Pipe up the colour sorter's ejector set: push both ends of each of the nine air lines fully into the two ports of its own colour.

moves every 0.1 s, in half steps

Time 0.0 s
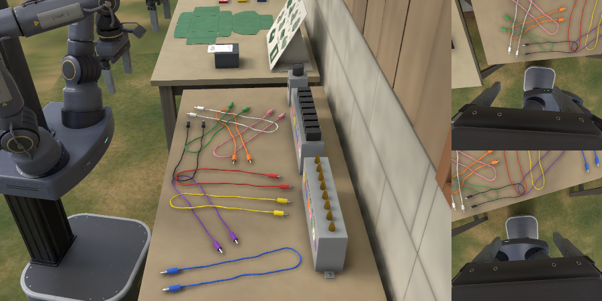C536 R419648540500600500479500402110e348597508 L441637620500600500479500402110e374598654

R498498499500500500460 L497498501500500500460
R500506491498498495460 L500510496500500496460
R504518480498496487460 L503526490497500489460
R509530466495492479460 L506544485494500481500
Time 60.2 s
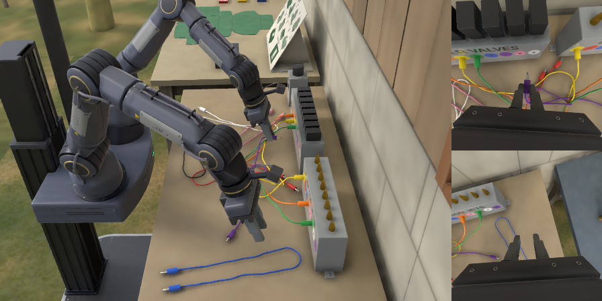C536 R511681424534594493480500402027e427606468 L528709555535593494485500401012e456615604

L546550566500472500500
L536552534
L523536513
L508516502501500498500
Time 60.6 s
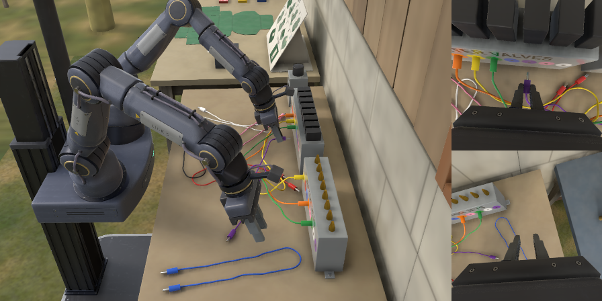C536 R511681424533594493480500402027e427606468 L536718564535593499497500400012e461621604

hold
hold
hold
R492510518500508500500 L512498500
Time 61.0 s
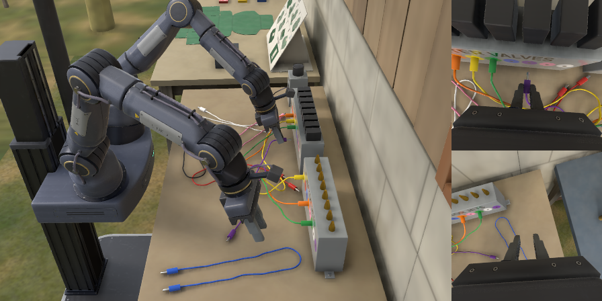C536 R511681424534594493480500402027e427606468 L536719564536593499498500400012e462621603

R487524536500518500500 L523498499
R484534550500536500500 L523500499
R480540557500554500500 L518498501
R480540557500562500500 L517498502
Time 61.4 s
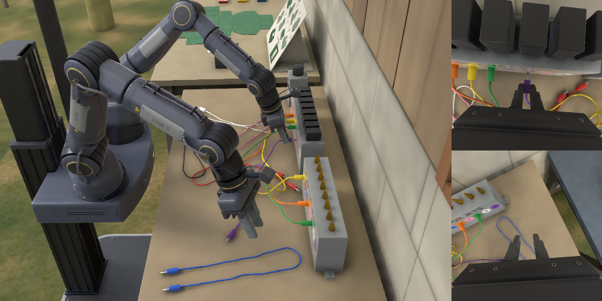C536 R508688433531594485457500410027e424603474 L541719563536593499498500400012e464624602

R479538555500564500500 L520498502
R481536551500564500500 L525498500499500497500
R482536549500564500500 L530494500499500493500
R485536549500566500500 L534494500500500488500
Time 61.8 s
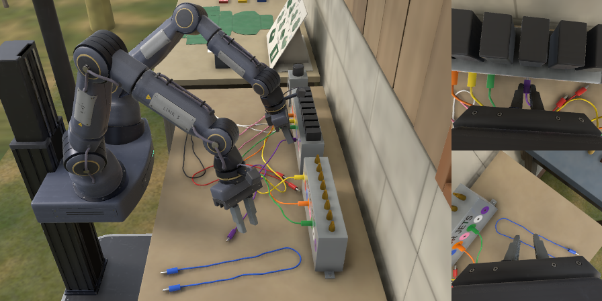C536 R504696444521594473421500438027e428602484 L544719563536593500498500400012e466626602

R485536549500566500500 L541492500499500486500
R485536549500564500500 L534490500
R485536549500564500500e545518568 L534490500
R486538547500566500500
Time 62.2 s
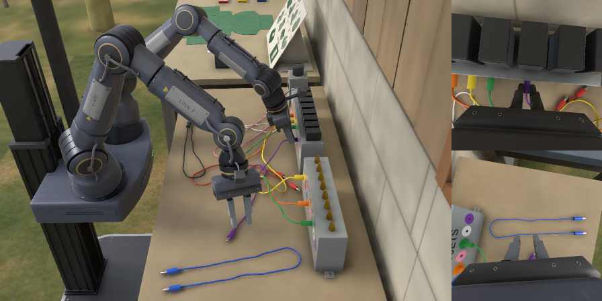C536 R500704454507594466402500481027e437604497 L545719563536593500498501400012e467628601

R486538550500566500495 L531492501
R484540550502564501500 L513494501498500492500e500500509
R484542553502562501500 L497496501498500499500e498496512
R483550557500564500500 L493498501
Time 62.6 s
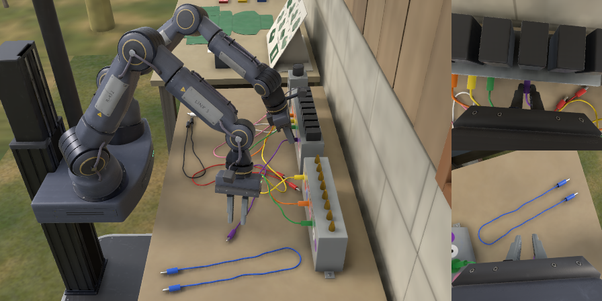C536 R498711463493594467402500522022e446610509 L545719563536593500498500400012e467627603

R479552559500558500500
R477546549500536500500
R485530535501512498500
R491516520
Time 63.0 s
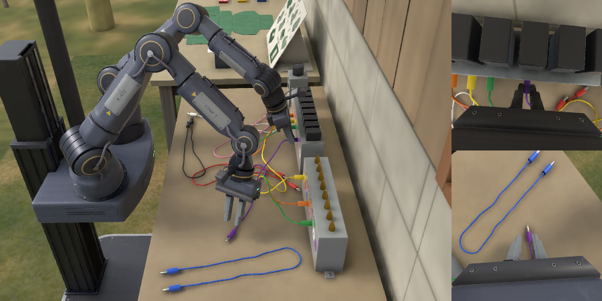C536 R494722474482594471415500553022e451615517 L545719563536593499498500400012e466627603

hold
R497500501
hold
hold
hold
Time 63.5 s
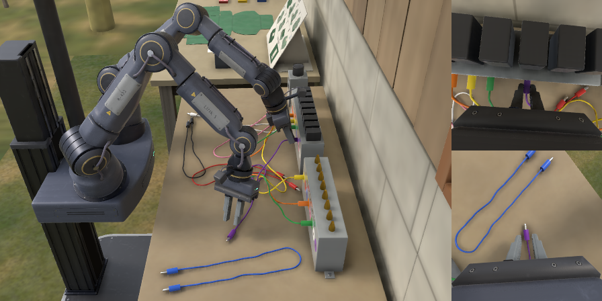C536 R494723475482594471415500552022e451615517 L545719563537593499498500400012e466627603

R498518499500496500500 L497498501499500502515
R501536498500490500500 L500498500
R501544498
R500538500
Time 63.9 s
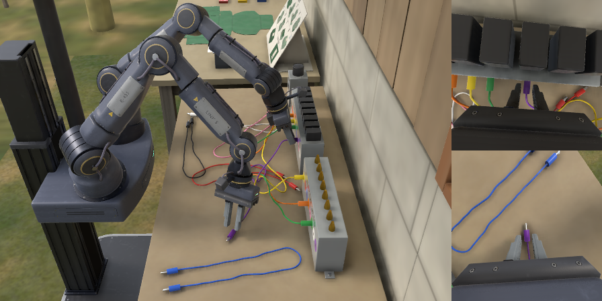C536 R494729475483594470413500549022e454618517 L545719563536593499498499400027e467627603

R498530499 L499498502
R497520501500498500478 L499494502
R497510501 L495480502
R497502501500500500500 L487464502501502498500
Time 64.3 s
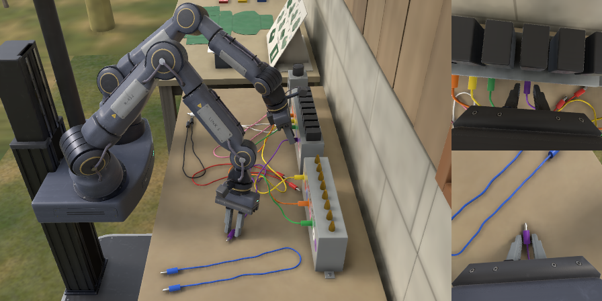C536 R494734475483594470412500548021e457621518 L546718564536593499498500400027e466626603

L469448510501512498500
L452440524500526500500
L439460544499542502500
L431486555501554503500
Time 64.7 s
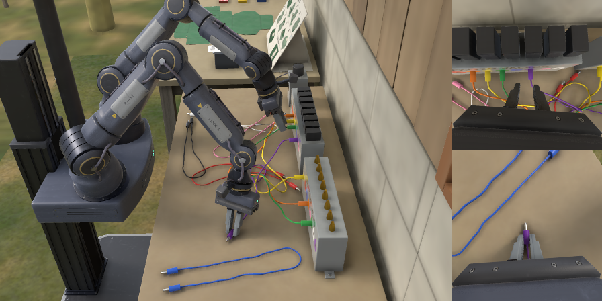C536 R494734475483594470412500548012e457621518 L537707568535593493480500402027e458618613

L429502559502560501500
L435502551500558500500
L460502531500536500500
L483500511500514500500
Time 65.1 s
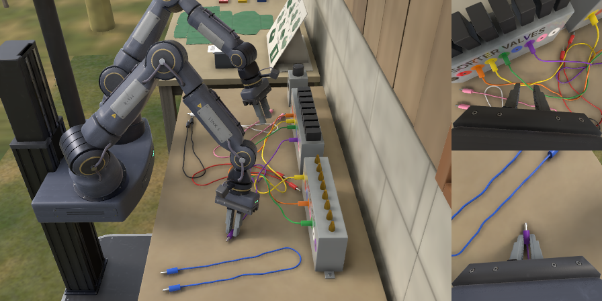C536 R494734475483594470412500548012e457621518 L525708579530593481446500416027e450616629

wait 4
R498498499
L498500499
hold
hold
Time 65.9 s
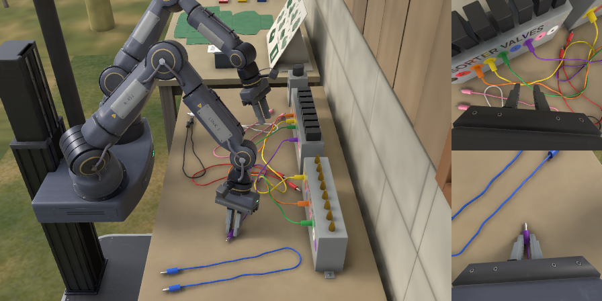C536 R494734475483594470412500548012e457621518 L524708579530593481445500416027e450616629

R498500499
hold
R498488499 L490500506500502500500
R499468497 L475502520500508500500
R505448496500486500500 L455502537500522500500
R513440489500460500500 L439502549500542500500
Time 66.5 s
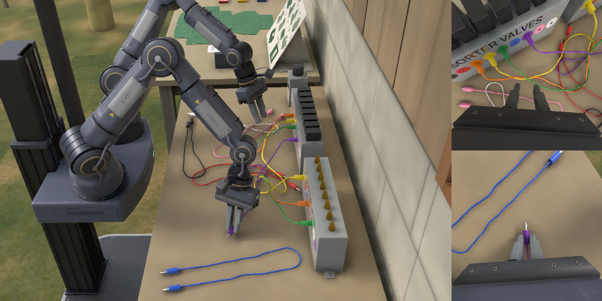C536 R495729474484594470411500545012e454618517 L519709583528593479439500421027e446615633

R521442482500442500500 L434504553499554502500
R529450473498436499500 L434504553499560502500
R534458471498438499500 L440504547500560500500
R534464471500438500500 L444504544500560500500
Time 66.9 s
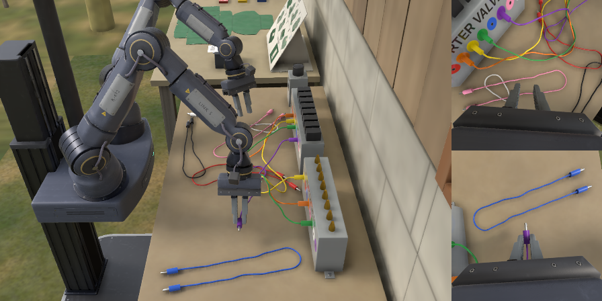C536 R501718470499594465400500502012e446610510 L506710593517593469412500452027e437616647

R534466471500438500500 L446504544502562501500e477522547
R534466471500436500500 L447504542502562501500e479524543
R534468471498436499500 L447504542500560500500
R533472470499438497500 L447504542500560500500
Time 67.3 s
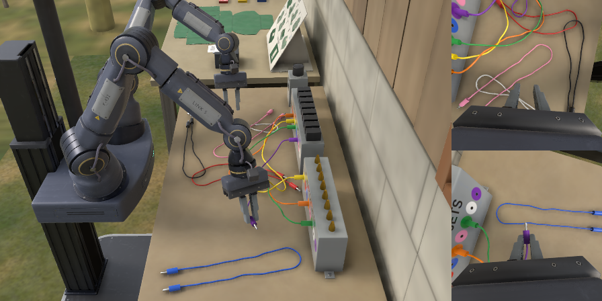C536 R508711464514594468410500457012e441606499 L495711603502594465400500494027e432620655

R535480469501436498500 L447504542500562500500
R537488466500436500500 L447504542500562500500
R540492465500436500500 L447504542502562501500
R542496466500436500500 L447504542502560501500
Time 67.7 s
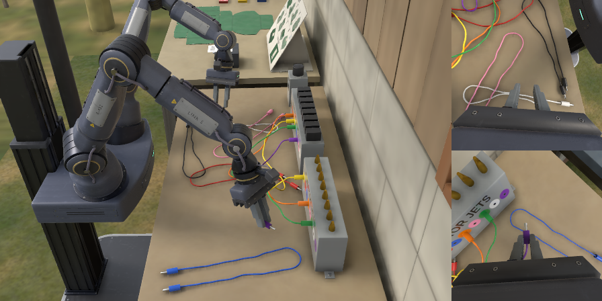C536 R516708457527594478438500421012e439607485 L484712612487594468407500538027e428623660

R544500462500436500500 L445504543500560500500
R544504465501436498500 L445504543500560500500
R544518470499440497500 L443506546501560498519
R546540475498444499500 L441508550500562500500
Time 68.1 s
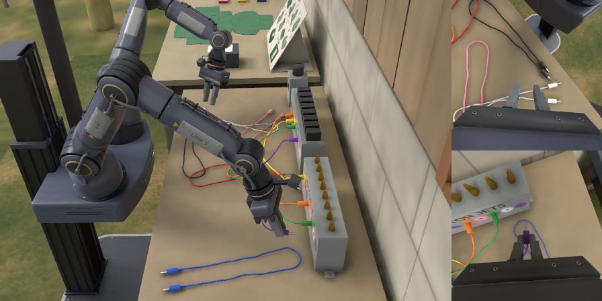C536 R526710450534594493479500402012e441614470 L473713621475594477433500574027e423623662

R539548487500460500500 L440520551500558500500e475506516
R528540495 L440536551500552500500
R513524501 L445544545500538500500
L460538531500518500500
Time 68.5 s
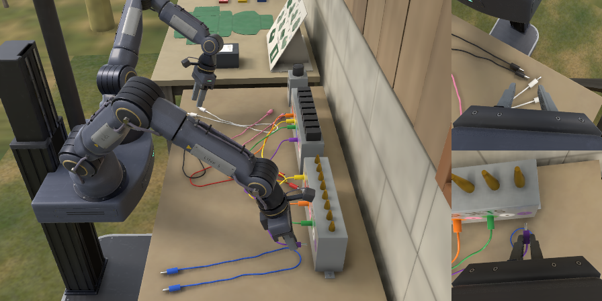C536 R533718448535594499497500400012e447622465 L462719630468594487462500592046e418624665

R498500499498498499500 L477524517
L489510508
R498500499500500500500
hold
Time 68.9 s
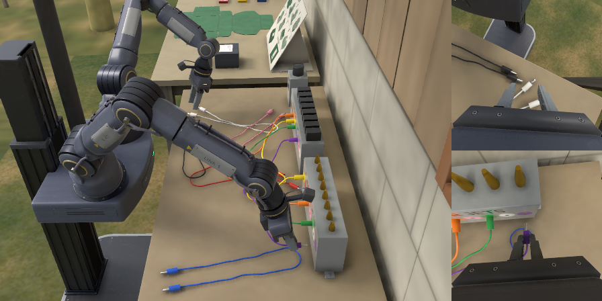C536 R533719448535594499497500400012e447622465 L458723634468594488466500594046e417625666

hold
L500514500500510500494
L504532502500518500500
L503544504500516500500
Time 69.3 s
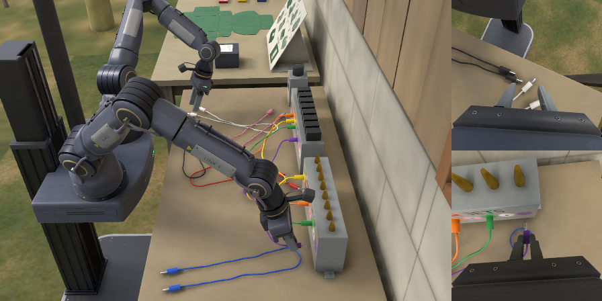C536 R533719448535594499497500400012e448622465 L458725634467594490470500595046e419628668

L501544503501510498500
L500534500
L498520499
L498508499
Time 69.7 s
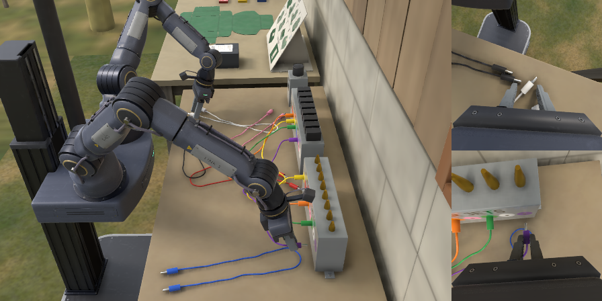C536 R533719448535594499497500400012e448622465 L459734634467594492476500597040e423633670

hold
hold
L499500502500500500460
hold
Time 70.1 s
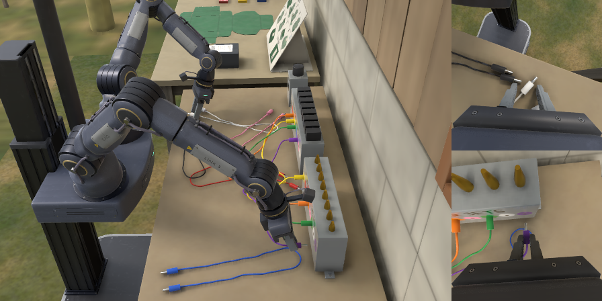C536 R533719448535594499497500400012e448622465 L459734634467594492476500597040e423633670

hold
L498498499
hold
hold
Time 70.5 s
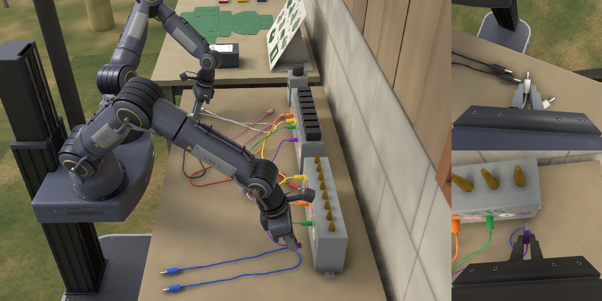C536 R533719448535594499497500400012e448622465 L459734634467594492476500597012e423633670

hold
hold
R512498500 L497478501
R523498499 L499458502500496500500
R525500500 L502448508500474500500
